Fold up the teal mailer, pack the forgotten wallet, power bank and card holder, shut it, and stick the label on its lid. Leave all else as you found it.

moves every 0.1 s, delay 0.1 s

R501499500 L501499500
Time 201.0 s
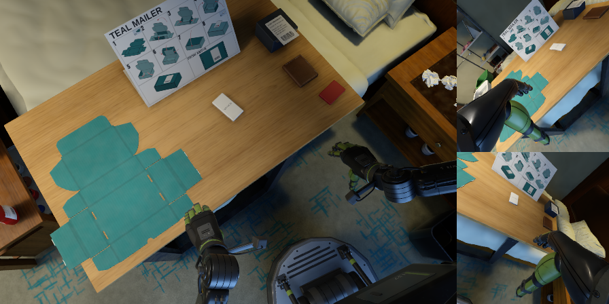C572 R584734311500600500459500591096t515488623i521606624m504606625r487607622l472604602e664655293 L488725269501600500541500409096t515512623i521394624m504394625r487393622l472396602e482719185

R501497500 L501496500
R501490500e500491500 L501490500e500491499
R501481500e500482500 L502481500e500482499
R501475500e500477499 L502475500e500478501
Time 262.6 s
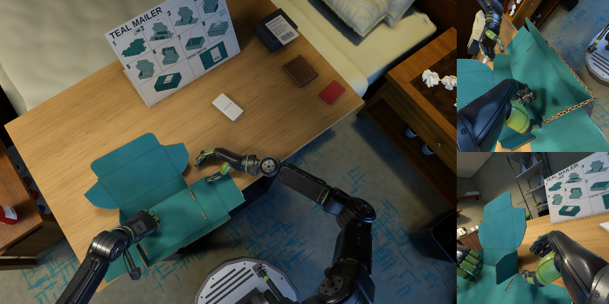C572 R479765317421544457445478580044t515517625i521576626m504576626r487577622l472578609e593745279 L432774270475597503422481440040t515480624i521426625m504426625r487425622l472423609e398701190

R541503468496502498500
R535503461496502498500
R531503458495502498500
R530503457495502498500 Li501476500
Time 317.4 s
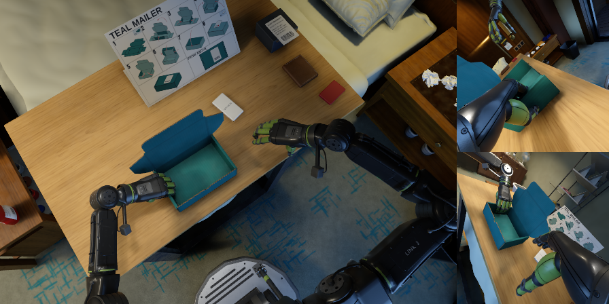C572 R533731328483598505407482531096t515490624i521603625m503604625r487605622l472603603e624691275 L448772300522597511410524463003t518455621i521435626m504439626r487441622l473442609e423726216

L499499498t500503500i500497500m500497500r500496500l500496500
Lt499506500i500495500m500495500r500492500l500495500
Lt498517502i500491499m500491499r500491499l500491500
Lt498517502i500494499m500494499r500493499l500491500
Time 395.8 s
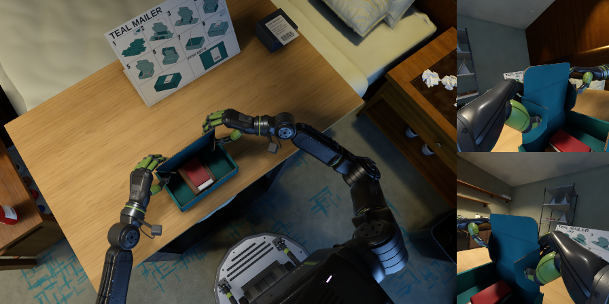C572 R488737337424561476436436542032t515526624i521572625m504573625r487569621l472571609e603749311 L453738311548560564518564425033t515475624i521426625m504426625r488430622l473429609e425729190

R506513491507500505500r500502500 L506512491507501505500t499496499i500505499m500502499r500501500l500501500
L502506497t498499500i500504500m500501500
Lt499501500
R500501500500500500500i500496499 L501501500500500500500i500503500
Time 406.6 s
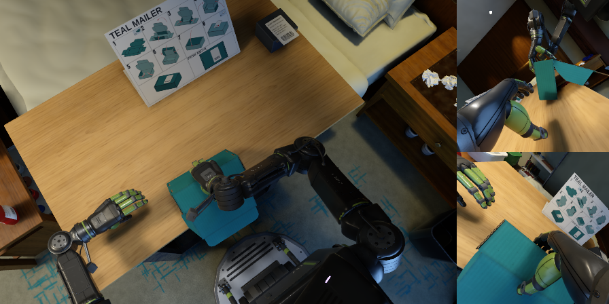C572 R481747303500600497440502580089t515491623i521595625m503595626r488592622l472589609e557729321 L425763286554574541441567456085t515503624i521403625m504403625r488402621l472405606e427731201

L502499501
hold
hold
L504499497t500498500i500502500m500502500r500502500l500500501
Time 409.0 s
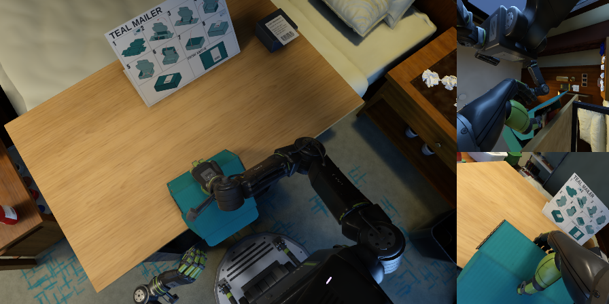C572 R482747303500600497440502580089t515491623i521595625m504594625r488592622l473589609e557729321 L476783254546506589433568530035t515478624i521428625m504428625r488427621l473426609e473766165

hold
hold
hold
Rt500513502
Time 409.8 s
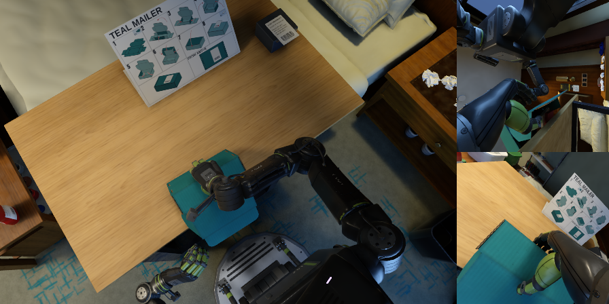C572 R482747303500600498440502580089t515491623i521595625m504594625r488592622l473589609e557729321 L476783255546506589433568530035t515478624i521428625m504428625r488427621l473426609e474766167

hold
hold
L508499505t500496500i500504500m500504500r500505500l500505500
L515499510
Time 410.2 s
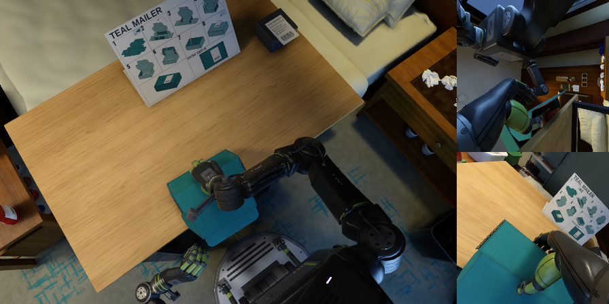C572 R482747303500600498440502580089t515491623i521595625m504594625r488592622l472589609e557729321 L476783255546506589433568530035t515478624i521428625m504428625r488428621l472426609e474766167

L518499512i500505500m500504500r500505500l500505500
L518499511t500497500i500504500m500504500r500503500e506502503
L517499511t500499500i500501500m501500500
L516499511t501489498i500505499m501502500l500501500
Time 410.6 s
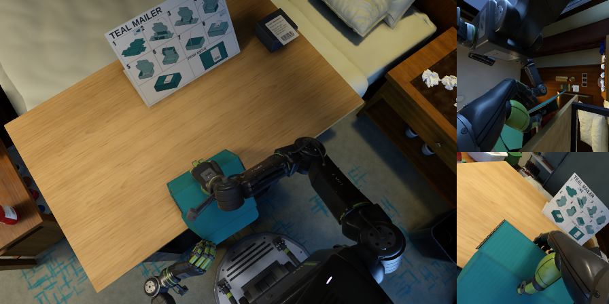C572 R482747303500600498440502580089t515491623i521595625m504594625r488592622l472589609e557729321 L483783260546506589433568530025t515474624i521434625m504434625r488433621l473431609e477768168

L511499507t500498500i500502500m500501500
Lt501491498i500506499m500504499
Lt500500501i500501500m500501500
Lt499499501i500503500m500504500r500505500l500505500
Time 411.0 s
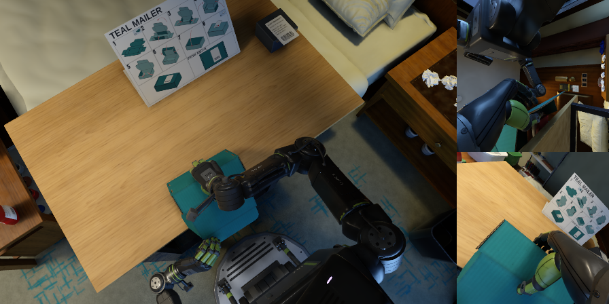C572 R482747303500600497440502580089t515491623i521595625m504594625r488592622l472589609e557729321 L487783263546506589433568530015t516467623i521438625m504436625r488434621l473432609e479769170

Li500502501
Lt499498501i500503501m500504501r500505500l500505500
Lt500496500i500504500m500504500r500505500l500506500
Lt500496500i500506500m500505500r500505500l500506500
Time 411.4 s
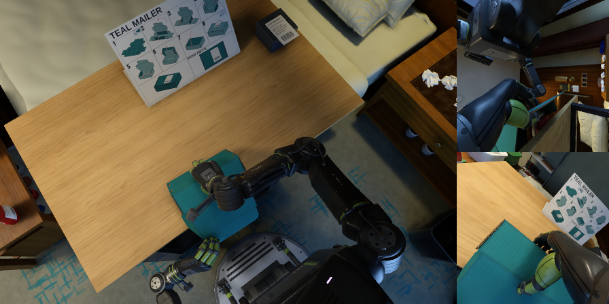C572 R482747303500600498440502580089t515491623i521595625m504594625r488592622l472589609e557729321 L487783262546506589433568530012t515467625i521441626m504439625r488439621l473437609e479769170

Lt500499500i500506500m500505500r500505500l500506500
Lt500501500i500505500m500505500r500505500l500506500
Li500501499m500505500r500505500
Lt501493498i499504498m500501499r500507500l500505500
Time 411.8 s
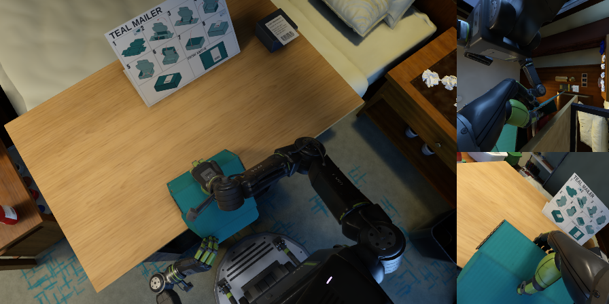C572 R482747303500600497440502580089t515491623i521595625m504594625r488592622l472589609e557729321 L487783262546506589433568530006t515466625i521446626m504445626r487445622l472445610e479769170

Lt502480493i499509496m500502498r500505499
Lt504470487i499514494m500505496
Lt504470486i499517493m500507496r501506497
Lt503473488
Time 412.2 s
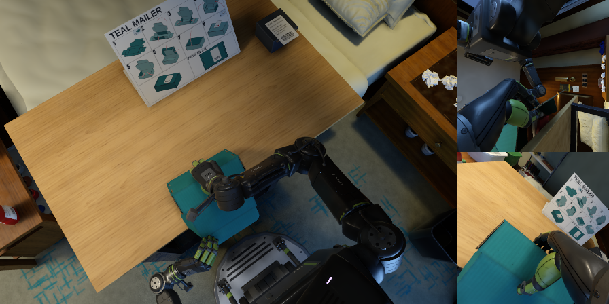C572 R481747303500600498440502580089t515491623i521595625m504594625r488592622l473589609e557729321 L487783262546506589433567530000t516461623i522447625m504446624r487448622l472449610e479769170

Li496518492
hold
Lt501472487m501505498
hold
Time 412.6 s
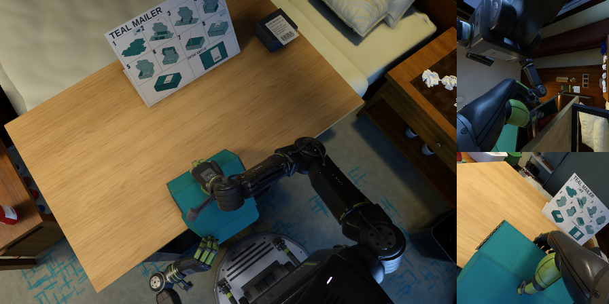C572 R482747303500600498440502580089t515491623i521595625m504594625r488592622l472589609e557729321 L487783263546505588433568531000t517462623i527448625m504447624r487449622l472449610e479769170

R501497500500499501500t501509502i499494501m500497501
R500484501503495504500t500503501i500498500m500499500e504483510
R500469503506491507500t500498500i500502500m500501500r500501500l500501500e508472516
R503462505508488508500t500494499i500506500m500505500r500504500l500502500 Lt500472487i493518491r501506497
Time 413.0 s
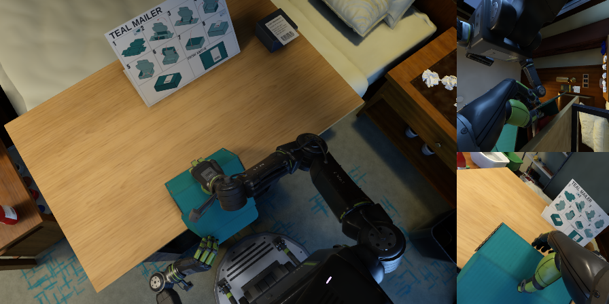C572 R481743304496600501436497577083t515495624i521592625m504593625r488592622l472589609e558726322 L487783262546505588433568531000t517462623i526448625m504447624r487449622l472449610e479769170

R508463508508487509500t500491498i500513499m500513500r500515500l500512495
R516472515508487509500t500495499i500509499
R524482522508488509500t500499500i500506499
R529492526507488509500l499506497
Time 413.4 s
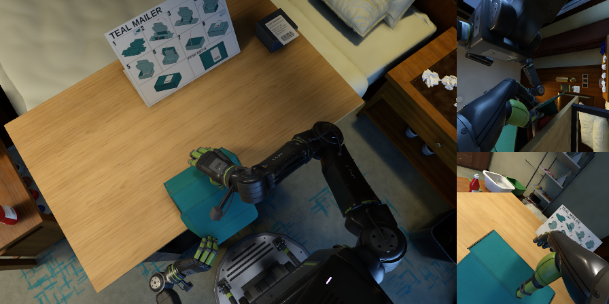C572 R485729309483598511424479562096t515486622i521605624m504605625r488606622l472600605e567719328 L487783262546505588433568531000t515461623i521447625m504447624r487449621l472449610e479769170

R531498527507488509500
R532501528506490508500
R534501529505492506500t500501500
R535501531503496503500
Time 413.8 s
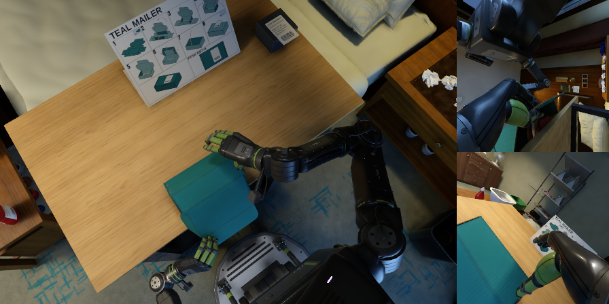C572 R498728321469594517419465546096t515487623i521604625m504606625r488607622l472604602e595720330 L487783262546506588433567531000t515461623i521447625m504447624r487449621l472449610e479769170

R536501533 L500498500498499500500
R536501534500500501500 L500492500495499498500
R536500534 L500486500492499496500
R537500534 L500483501491499495500
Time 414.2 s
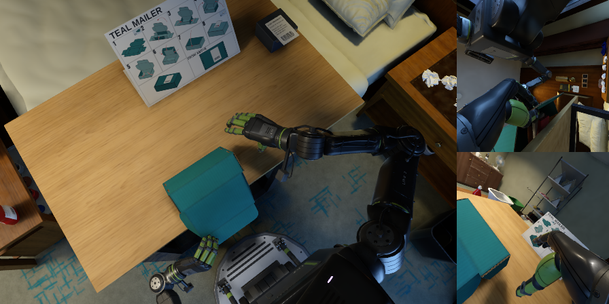C572 R513729335467593518418462544096t515488623i521604625m504606625r488607622l471604602e620715324 L487781263546508588435570528000t515461623i520447625m504447624r487450621l472449610e479768169

R536500533 L499483502490499495500
R536500534 L497483505491499495500t503474488i499518492m500503499r502506497
R534501532 L495485508492499495500
R521500521 L495486510492498495500e493498498
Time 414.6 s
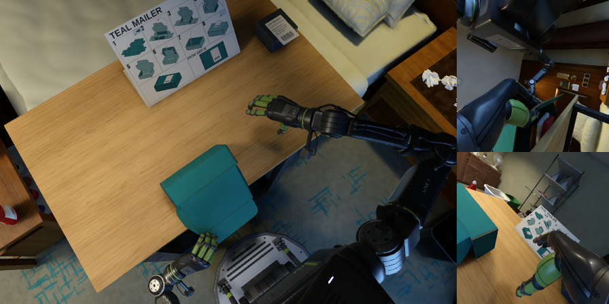C572 R529729349467593518418462544096t515488623i521604625m504606625r488607622l471604602e637705315 L486774264547515587440578518000t515461623i521447626m504447624r488450621l472449610e479767165

R507500507 L495486510492498496500t502474488i498519491r501505498
L494487510492498496500
L493487511492498496500
L494487511492498496500
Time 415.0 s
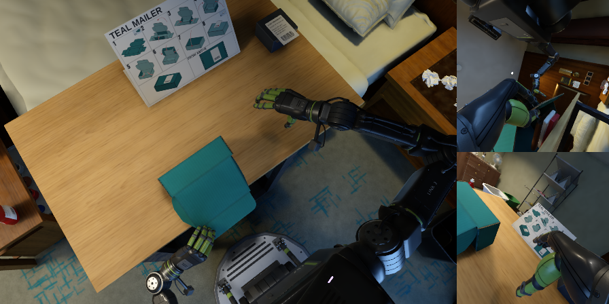C572 R533729353467593518418462544096t515488623i521604625m504606625r488607622l471604602e641702312 L484768269546522586446583508000t515461623i521447626m504447624r488450621l472449610e476766165

R499499500 L494488510493498496500
L494488511493498496500
L494488511492499496500
L494488511492499496500
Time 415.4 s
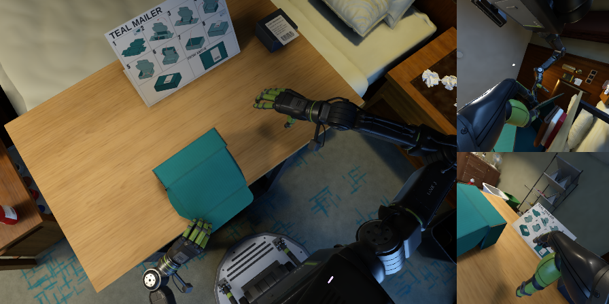C572 R533729353467593518418462544096t515488623i521604625m504606625r488607622l471604602e641702313 L482763274546527585451587499000t515461623i521447626m504447624r488449621l472449610e473766167

L493488511493498496500
L493488510493498496500
L494488509493499497500
L496492505496499498500
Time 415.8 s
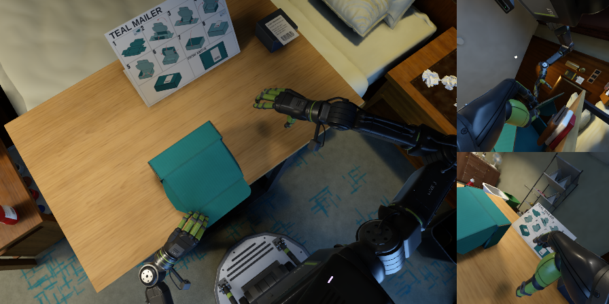C572 R533729353467593518418462544096t515488623i521604625m504606625r488607622l471604602e641702313 L479758278547532583457590490000t515461623i521447626m504447624r488449621l472449610e469766169

hold
hold
hold
hold
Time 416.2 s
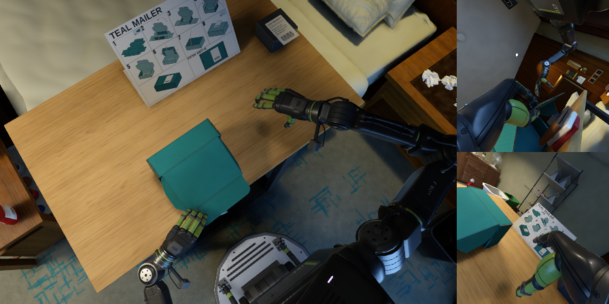C572 R533729353467593518418462544096t515488623i521604625m504606625r488607622l471604602e641702313 L479757279547532582459590488000t515461623i521447626m504447624r488449621l472449610e468765170

R499500499
R498500499 L499500499
Le495497497
hold
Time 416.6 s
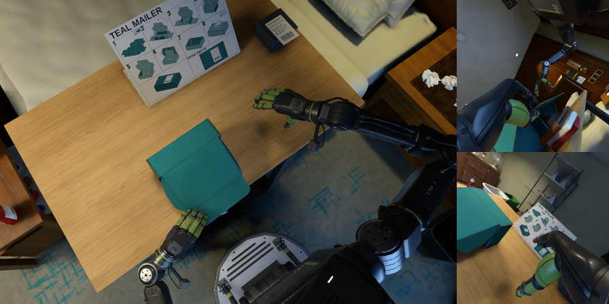C572 R532730353467593517418462544096t515488623i521604625m504606625r488607622l471604602e641703313 L479757279547532582459590488000t515461623i521447626m504447624r488449621l472449610e468765170

hold
hold
R500499499
hold
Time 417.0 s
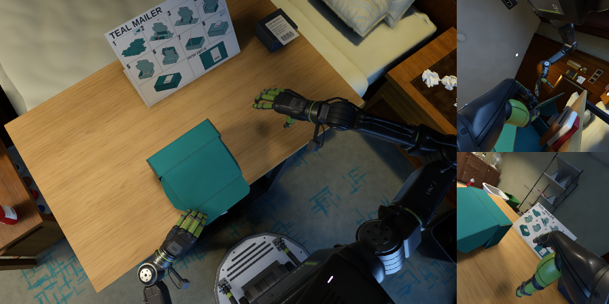C572 R532730353467593518418462544096t515488623i521604625m504606625r488607622l471604602e640703313 L478757279547532582459590488000t515461623i521447626m504447624r488449621l472449610e467765170

hold
hold
hold
hold
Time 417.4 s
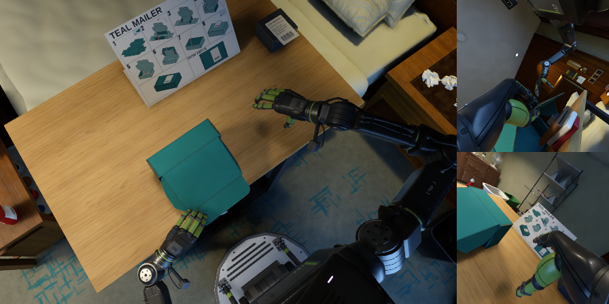C572 R532730353467593518418462544096t515488623i521604625m504606625r488607622l471604602e641703313 L479757279547532582459590488000t515461623i521447626m504447624r488449621l472449610e467765170

hold
Lm500503499r501506497
hold
hold
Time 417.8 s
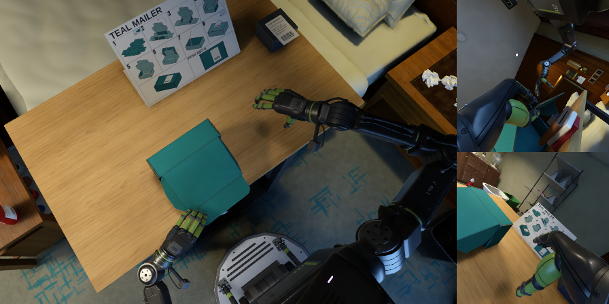C572 R532730353467593518418462544096t515488623i521604625m504606625r488607622l471604602e641703313 L479757279547532582459590488000t515461623i521447626m504447624r488449621l472449610e467765170

hold
hold
hold
hold
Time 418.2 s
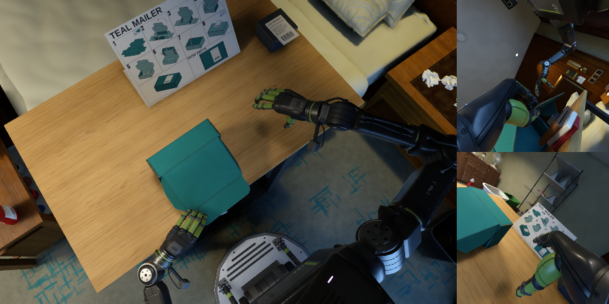C572 R532730353467593518418462544096t515488623i521604625m504606625r488607622l471604602e641703313 L479757279547532582459590488000t515461623i521447626m504447624r488450621l472449610e467765170

hold
hold
hold
hold
